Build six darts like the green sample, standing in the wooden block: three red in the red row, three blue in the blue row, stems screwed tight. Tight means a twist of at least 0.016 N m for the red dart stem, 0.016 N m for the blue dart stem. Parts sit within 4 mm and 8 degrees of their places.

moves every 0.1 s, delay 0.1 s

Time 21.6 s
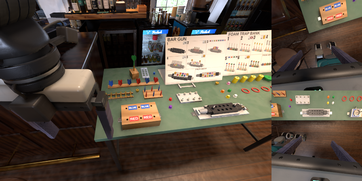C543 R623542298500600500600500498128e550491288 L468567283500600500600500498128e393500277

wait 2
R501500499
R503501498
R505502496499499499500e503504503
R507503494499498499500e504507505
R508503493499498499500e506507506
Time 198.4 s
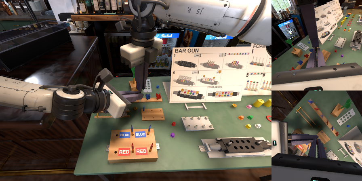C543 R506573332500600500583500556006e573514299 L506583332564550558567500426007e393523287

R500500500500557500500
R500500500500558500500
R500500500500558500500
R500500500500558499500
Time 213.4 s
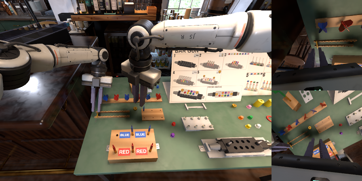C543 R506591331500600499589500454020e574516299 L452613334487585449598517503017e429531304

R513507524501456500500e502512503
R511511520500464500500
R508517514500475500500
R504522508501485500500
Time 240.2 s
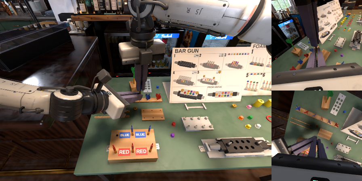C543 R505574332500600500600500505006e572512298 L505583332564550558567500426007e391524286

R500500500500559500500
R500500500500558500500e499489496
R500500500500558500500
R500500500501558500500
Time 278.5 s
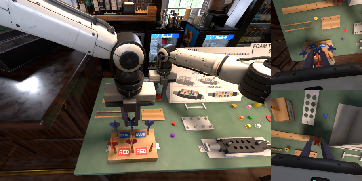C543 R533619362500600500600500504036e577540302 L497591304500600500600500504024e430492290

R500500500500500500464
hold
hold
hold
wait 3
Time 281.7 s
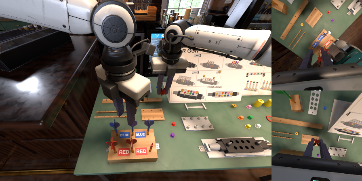C543 R531590342500600501600500504024e591523296 L489575301500600500580500440036e417491285

R481471459 L452479491500483501500
R478474458 L450480490499483500500
R479478456 L451481490499483500500e457502466
R481483454 L453482490500484501500
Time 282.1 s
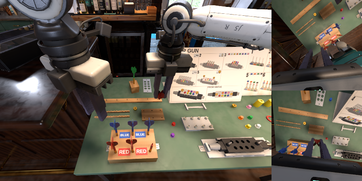C543 R523579324500600501600500504024e592516294 L468566297501600500593499462036e397491272

R484490452 L461484492500487502500
R486496449 L470488494499490501500
R488500449e499492498 L483494497499494501500
R490503451e497490498 L494498499
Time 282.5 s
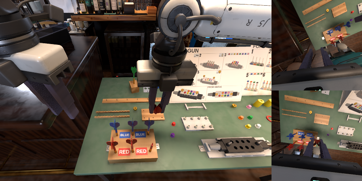C543 R517576302500600501600500504024e591511293 L455560294501600500597499477036e386494262

R493506460
R494508470
R496509482
R498508492499501501500
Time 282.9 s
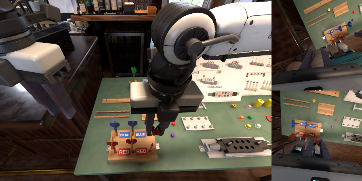C543 R515579289500600501600500504024e589510293 L454560294500600500597500477036e386494262

hold
R500501500
hold
hold
R500503500
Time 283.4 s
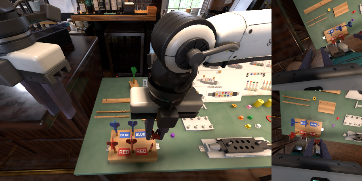C543 R514580288499600500600501503024e590511293 L454560294500600500597500477036e386494262

R500507500
R501511500
R501514500
R501515501
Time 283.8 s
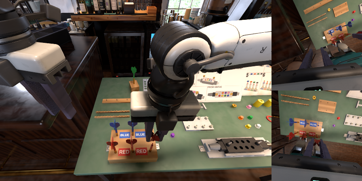C543 R515585288500600500600500503024e590513294 L454560294500600500597500477036e386494262

R500513500
R500510500
R500508500
R500506500
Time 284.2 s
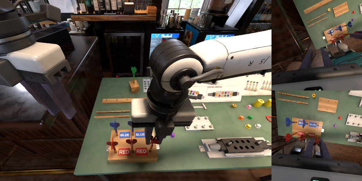C543 R515590288500600500600500503024e590516295 L454560294500600500597500477036e386494262

R500504500
R500502500
R500501500
hold
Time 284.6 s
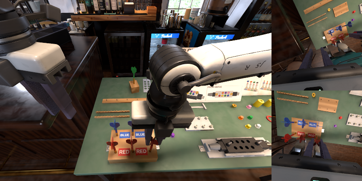C543 R515591288499600500600501503024e589516295 L454560294500600500597500477036e386494262

hold
R500500500500503499500
R500501500500507499500
R500502500500513500500e499495499
R499502500500519500500
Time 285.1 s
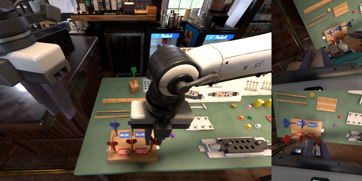C543 R515591288500600500600500495024e589515295 L454560294500600500597500477036e386494262

R499502499500524500500
R499503499500528500500
R499503499500528501500
R499503500500526501500
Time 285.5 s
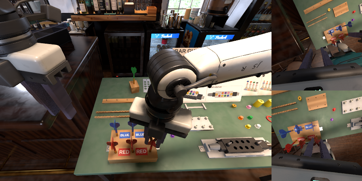C543 R514593288500600500591500458024e588514295 L454561294500600500597500477036e386494262

R499502500500522500500e498495499
R499502500500518500512
R500501500500510500500
hold
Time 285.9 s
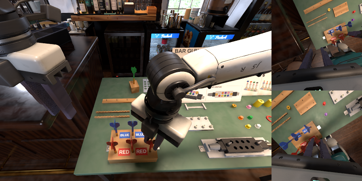C543 R514593288500600500574500432024e588513295 L454561294500600500597500477036e386494262

hold
R500500500500500500500
hold
hold
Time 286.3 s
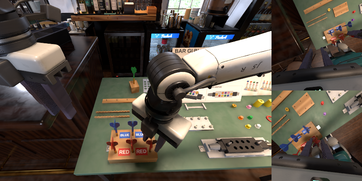C543 R514593288500600500573500432036e588513294 L454561294500600500597500477036e386494262

R500495500
R500489500
R501481500
R503473501500498500500
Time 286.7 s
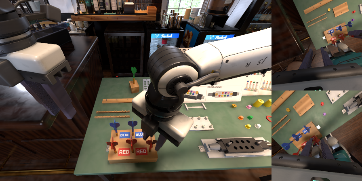C543 R514589288500600500573500432036e589511293 L454561294500600500597500477036e386494262

R509468503500494500500
R518466505500491500500
R529468509500486500500e528494482
R537471512500481499500
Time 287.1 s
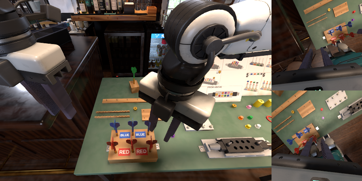C543 R520576289499600500580501440036e594508290 L454561294500600500597500477036e386494262

R541473513500479499500
R540475513500479499500
R535479510500481499500
R527484508500485499500
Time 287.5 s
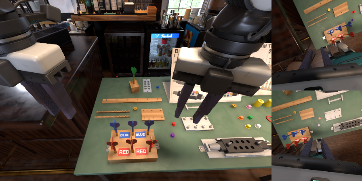C543 R539563295499600500596501471036e611510279 L454561294500600500597500477036e386494262

R515491505500492499500
hold
hold
hold
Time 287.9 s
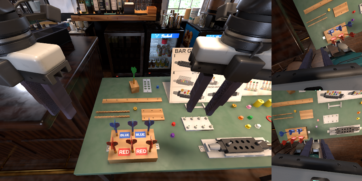C543 R543561297500600500598500478036e613511277 L454561294500600500597500477036e386494262

R495503498500503500500
R488506496500507500500
R476510493500512500500e483491510
R466514490500517500500e475488515
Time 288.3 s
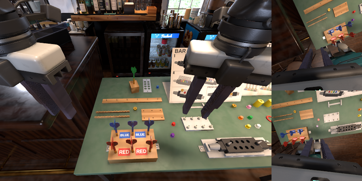C543 R537563295500600500595500468036e609509280 L454560294500600500597500477036e386494262

R459518487500521500500e468488519
R456521486500522500500e463489520
R460523488500520501500e465493518
R468524491500516501500e471497514
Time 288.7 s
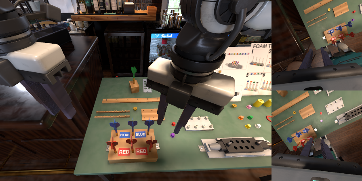C543 R519572289501600500580499440036e594504288 L454560294500600500597500477036e386494262

R480526494500510501500
R490527497500505501500
R496526499
R499524500500501501500
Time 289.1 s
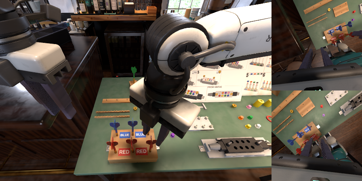C543 R513584287501600500573499432036e587507292 L454560294500600500597500477036e386494262

R500521500
R500518500
R500514500
R500510500500499500464
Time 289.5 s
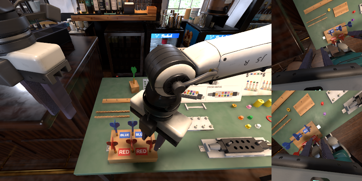C543 R513592288500600500573500432036e587511294 L454560294500600500597500477036e386494262

R500505500
hold
hold
hold
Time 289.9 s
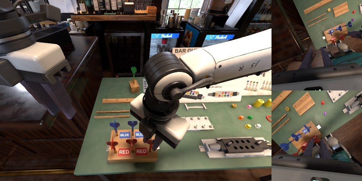C543 R513593288500600500574500432024e586512295 L454560294500600500597500477036e386494262

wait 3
R501500500
hold
R501500500
R501500500
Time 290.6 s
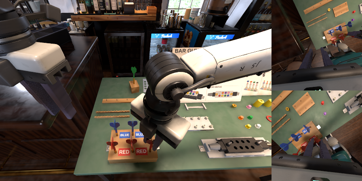C543 R513593288500600500574500432024e587512295 L454560294500600500597500477036e386494262

R502500500
R502500499
R502500499
R502500500500501500512
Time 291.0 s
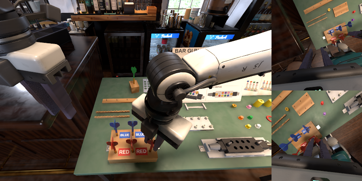C543 R514593287500600500574500432024e588512294 L454560294500600500597500477036e386494262

hold
hold
hold
hold
